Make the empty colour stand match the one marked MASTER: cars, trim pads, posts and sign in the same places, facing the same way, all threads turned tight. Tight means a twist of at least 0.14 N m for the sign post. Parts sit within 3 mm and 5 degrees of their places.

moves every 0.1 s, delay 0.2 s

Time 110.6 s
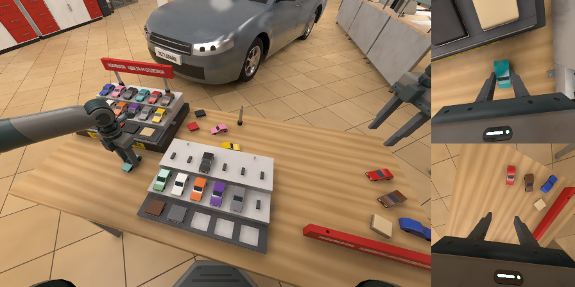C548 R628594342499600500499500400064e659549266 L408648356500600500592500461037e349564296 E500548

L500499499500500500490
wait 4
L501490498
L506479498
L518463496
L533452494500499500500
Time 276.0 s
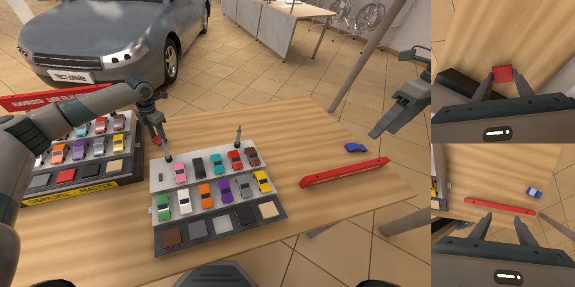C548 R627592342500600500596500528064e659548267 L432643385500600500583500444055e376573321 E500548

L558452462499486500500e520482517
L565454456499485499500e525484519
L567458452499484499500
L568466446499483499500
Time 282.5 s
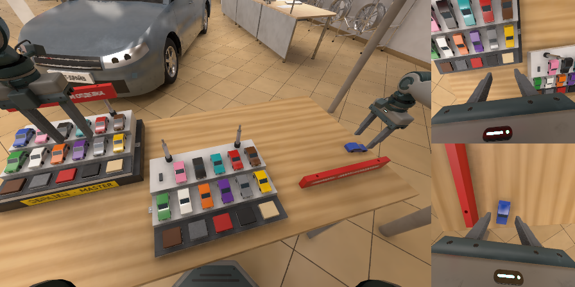C548 R660634374500600500497500600070e649561289 L395585335501600499597499525064e339547280 E500548

L440477520e499491496
L455484515e500489498
L473490509e501491501
hold
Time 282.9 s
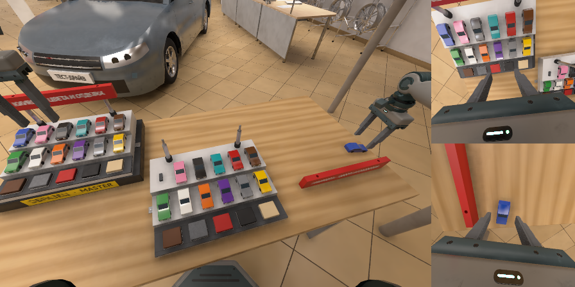C548 R660634374500600500497500600070e649561289 L373577343501600500597499525064e337545274 E500548

hold
hold
hold
hold
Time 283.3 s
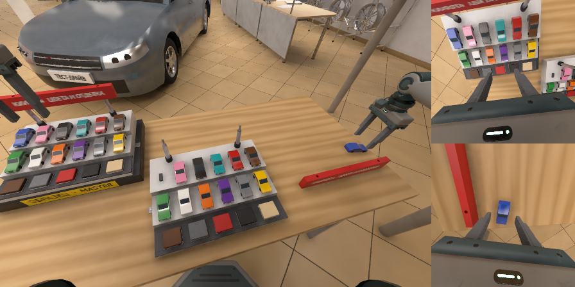C548 R660634374500600500497500600070e649561289 L369575345500600500597500525064e337543274 E500548

hold
hold
hold
L501499499
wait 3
R499505499500501500500
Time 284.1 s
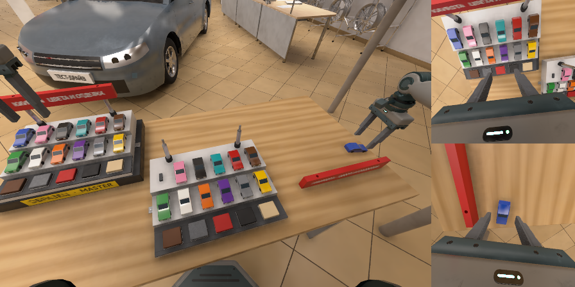C548 R660634374500600500497500600070e649561289 L369575345500600500597500525064e337543274 E500548

R499512499
R499523499
R500530499
R500530498
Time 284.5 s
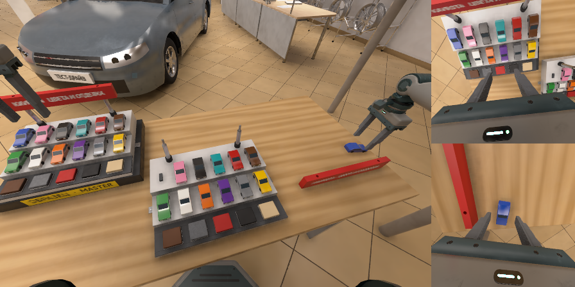C548 R660636374500600500498500600070e649562289 L369575345500600500597500525064e337543274 E500548

R500525499
R500515499
R500507499
hold
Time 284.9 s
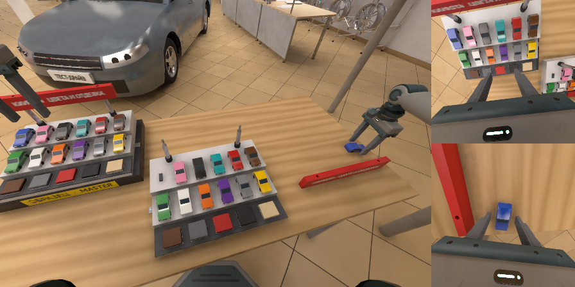C548 R660645374500600500498500600070e647565290 L369575345500600500597500525064e337543274 E500548

hold
hold
R500499499500501500460
R499499499500501500460
R499499499500500500460
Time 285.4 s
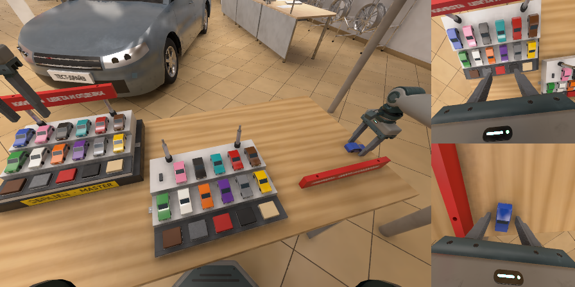C548 R660647374500600500498500600070e647566290 L369575345500600500597500525064e337543274 E500548

R499499499500500500490
R500499499500500500490
R500499499500500500490
hold
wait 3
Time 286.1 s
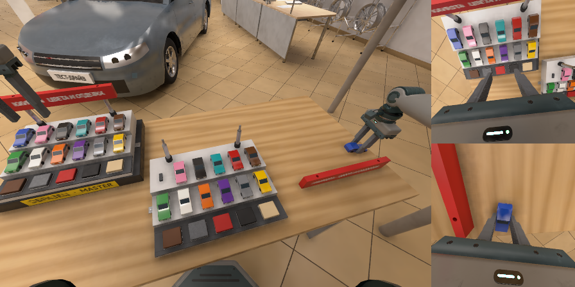C548 R660647374500600500498500600037e647566290 L369575345500600500597500525064e337543274 E500548

R497490498500501500500
R491481497500502500500e503489496
R474472493500505500500
R455469489500508500500
R436470484500511500500
R423473481500513501500
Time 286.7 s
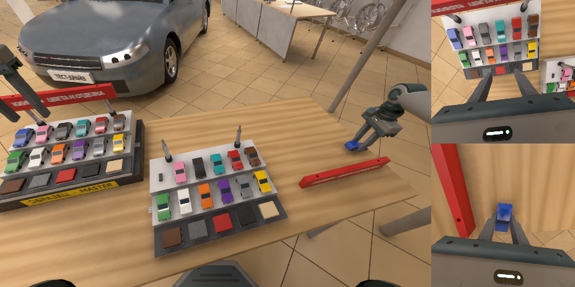C548 R657643373500600500500500600037e648564289 L369575345500600500597500525064e337543274 E500548

R416476479500515501500
R412477479499516501500e498495504
R411478479499516501500e494496511
R411478478499516501500e490496518
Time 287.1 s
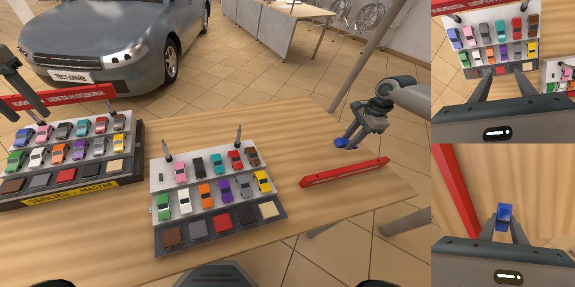C548 R636634369501600501513499599037e651561284 L369575345500600500597500525064e337543274 E500548

R411478478499516501500e486497524
R411478478499516501500e483497528
R411478478499516501500
R411478478499516501500
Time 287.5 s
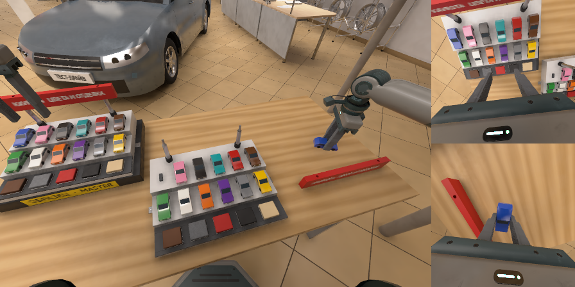C548 R608627363501600501531499595037e649560288 L369575345500600500597500525064e337543274 E500548

R411478479499516501500
R411478479499516501500
R411478479499516501500e456496549
R412478479500516501500e450493550
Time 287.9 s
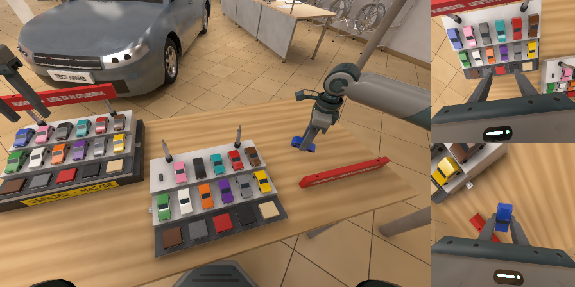C548 R580621357501600500547499588037e642559299 L369575345500600500597500525064e337543274 E500548

R412478478500516501500e445490550
R412479478500516501500
R413478478500516501500
R413478478499516500500
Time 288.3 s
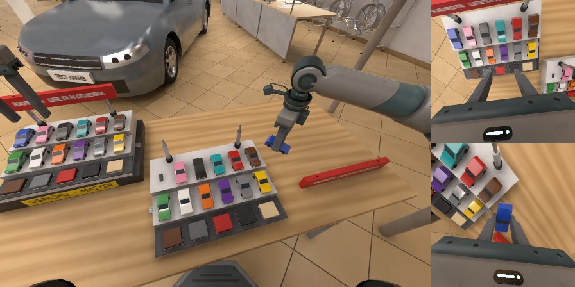C548 R552614351500600500562500579037e628558315 L369575345500600500597500525064e337543274 E500548

R413478479500517500500
R413479478500517501500
R413478478500516501500
R414478478500516501500
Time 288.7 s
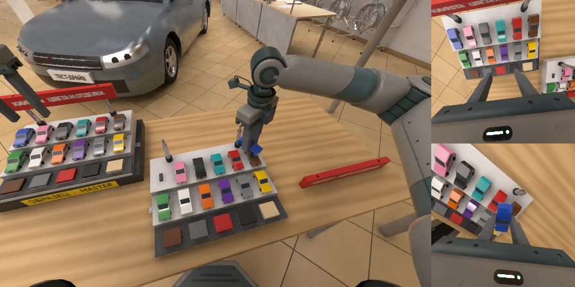C548 R524607345501600500575499567037e606553330 L369575345500600500597500525064e338543274 E500548

R414478478500516501500e413478519
R413478479500516501500e411477513
R413479479500516501500e411478507
R414478479500516501500
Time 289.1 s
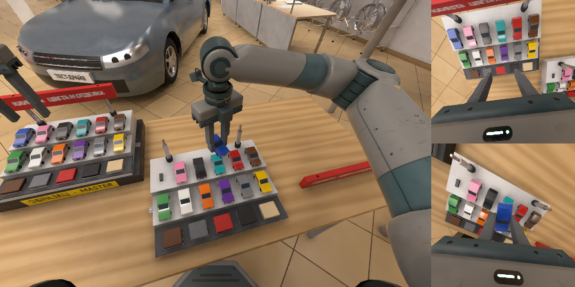C548 R496601339501600500585500552037e580548339 L369575345500600500597500525064e338543274 E500548

R417480479501515501500
R422484480501514501500
R436498483501512501500
R452515487500509501500
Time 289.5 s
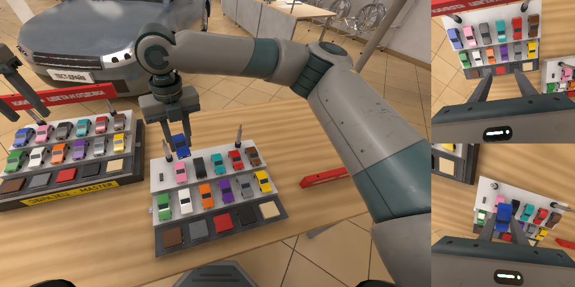C548 R469594333501600499593499536037e552540341 L369575345500600500597500525064e338543274 E500548

R472541493
R486561497
R496573499
R499573498
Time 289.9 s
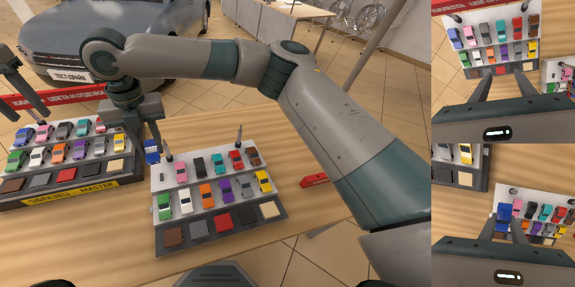C548 R451597329501600500597499526037e535541339 L370575345500600500597500525064e339543274 E500548

R500562498501500501500
R501546498
R501528498
hold
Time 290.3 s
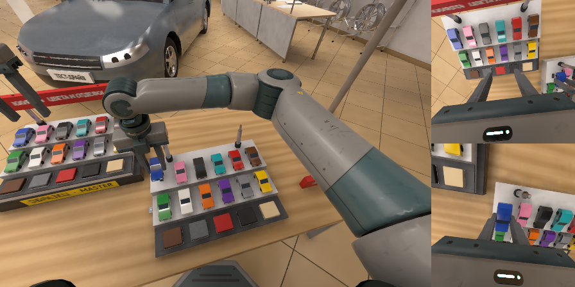C548 R450620329500600499597500525037e534555339 L370575345500600500597500525064e338543274 E500548

hold
hold
hold
hold
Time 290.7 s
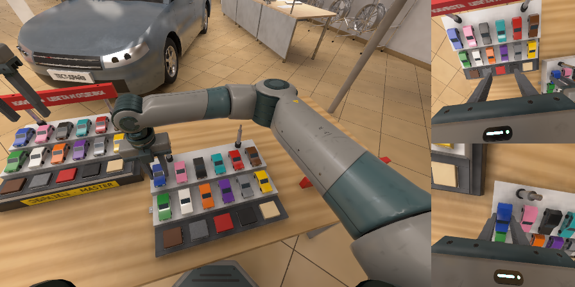C548 R450627329500600500597500525037e534560339 L370575345500600500597500525064e338543274 E500548

hold
hold
R503499499
hold
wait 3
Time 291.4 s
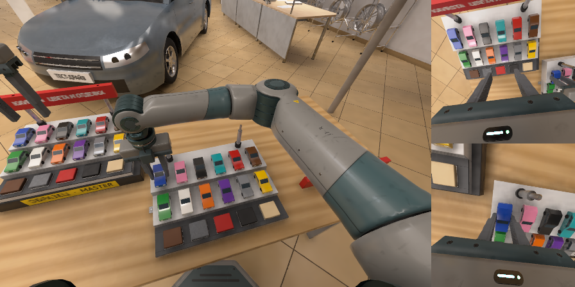C548 R450627329500600500597500525037e535560339 L370575345500600500597500525064e338543274 E500548

hold
R501499500
R501500501500501500500
R501503501
R501505500e497501499
R501506499
R501506499
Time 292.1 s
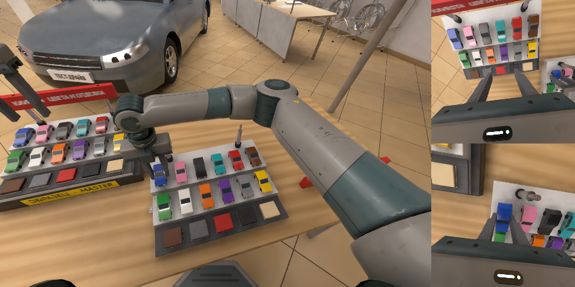C548 R450627329500600500597500524037e535560339 L370575345500600500597500525064e338543274 E500548

R501506498
hold
L501499499
hold
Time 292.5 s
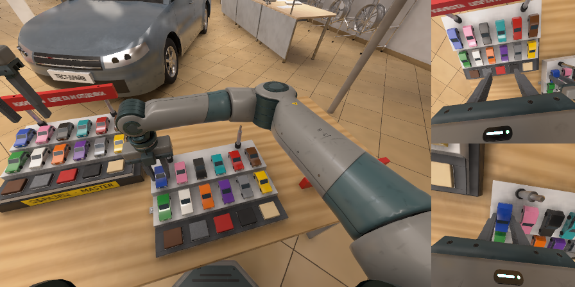C548 R450631329500600500597500524037e535562339 L370576345500600500597500525064e338543274 E500548

R501499499500500500515
hold
hold
hold
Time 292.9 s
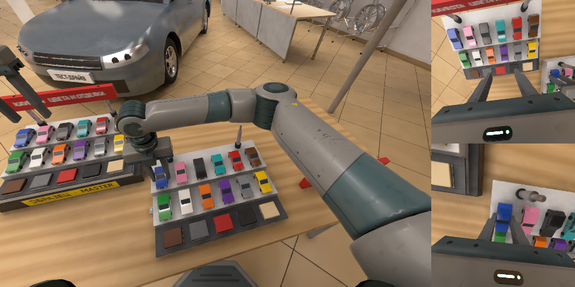C548 R450631329500600500597500524039e535562338 L369576345500600500597500525064e338543274 E500548

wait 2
R500489499
R501478500
R504462500500499500500
R511453500500497500500
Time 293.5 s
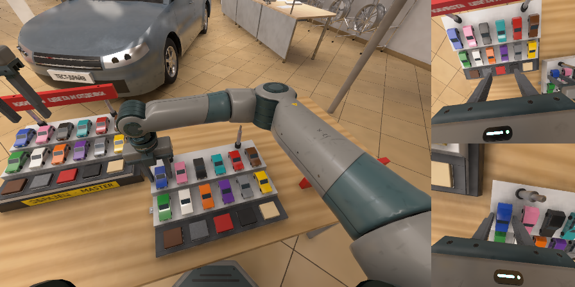C548 R450631329500600500597500524052e535562338 L369576345500600500597500525064e338543274 E500548

R528457501500493500500
R546468502500489500504
R567482503500484500500e563489509
R581491504500480500500
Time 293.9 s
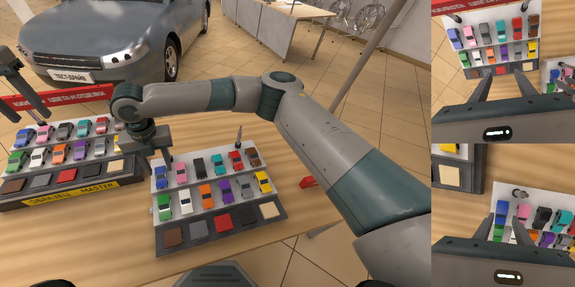C548 R453618329500600500596500527052e537555340 L370576345500600500597500525064e338543274 E500548

R589496505500477500500
R593497504499476500500
R594499504499476499500
R595500504499476499500
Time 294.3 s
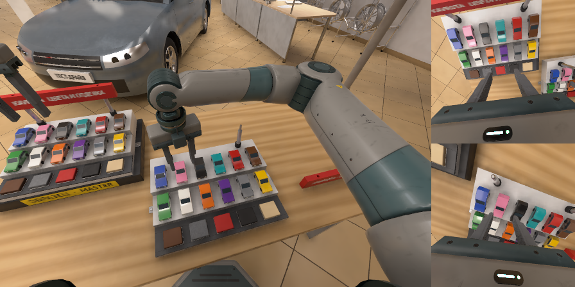C548 R475613331499600501589500545056e560551342 L369575345500600500597500525064e338543274 E500548

R595500505500476499500
R595500505500476499500
R595500504500476499500
R595500504500477499500e587500454
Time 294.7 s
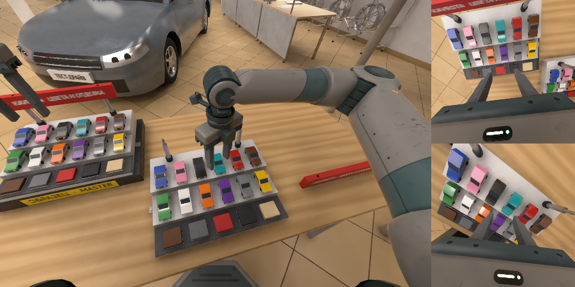C548 R504612332499600500574501567056e589552337 L369575345500600500597500525064e338543274 E500548

R594500504500477499500e586499447
R594499504500477499500
R594499504500476499500
R594499505500476499500
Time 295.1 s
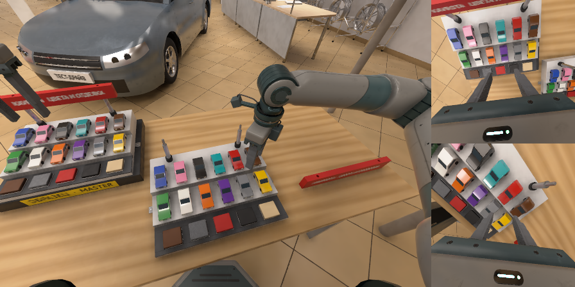C548 R534613334499600500555500584056e618553323 L369575345500600500597500525064e338543274 E500548

R594499505500476499500
R594499505500476499500
R594499504500476499500e547498430
R594499504500476499500e539495434
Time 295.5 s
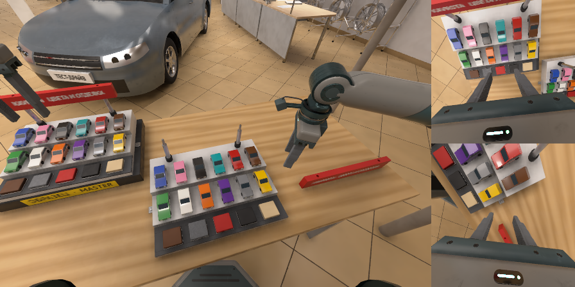C548 R563613336499600500531500595056e641553302 L369575345500600500597500525064e337543274 E500548

R594499505501476499500
R593499505501476499500
R589499505501478499500
R582499504500479499500
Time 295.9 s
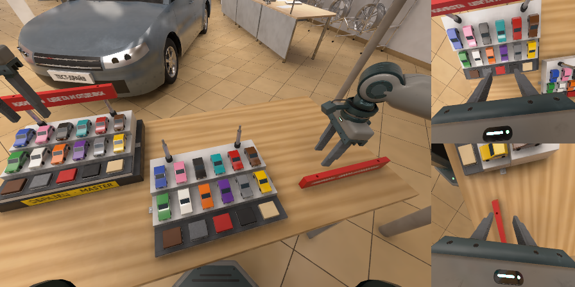C548 R592613337499600500506501600056e654553280 L369575345500600500597500525064e337543274 E500548

R567500503500483499500
R549499502501487499500
R529499501501492499500
hold
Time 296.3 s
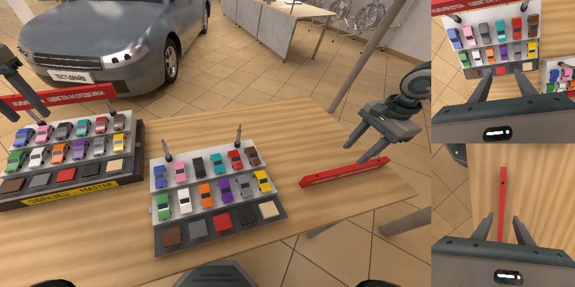C548 R619613339499600499483500599056e660552265 L369575345500600500597500525064e337543274 E500548

R505499500
hold
hold
hold
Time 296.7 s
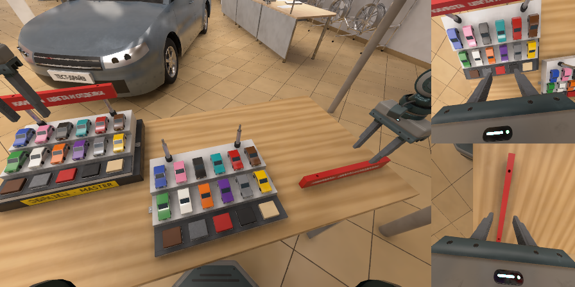C548 R626613339500600500476500597056e661552261 L369575345500600500597500525064e337543274 E500548

hold
hold
hold
R499500499
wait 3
R500508499
R500518500
R500534500
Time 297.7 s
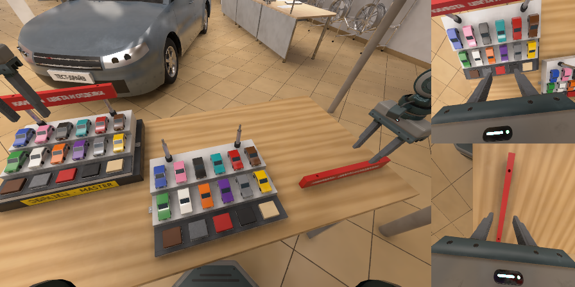C548 R626613339500600500476500597056e661552262 L369575345500600500597500525064e337543274 E500548

R500545500
R500554499
R501556499e498511505
R501549499e498509505
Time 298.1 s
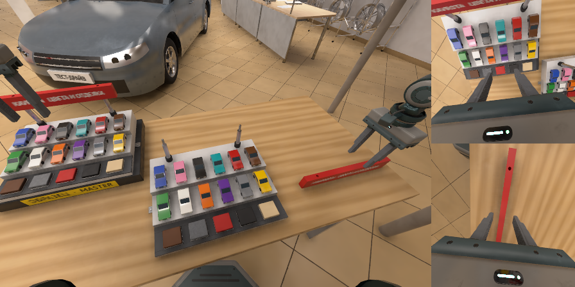C548 R626621339500600500476500597056e661554262 L369575345500600500597500525064e337543274 E500548

R500538499e498507505
R500524499
hold
hold
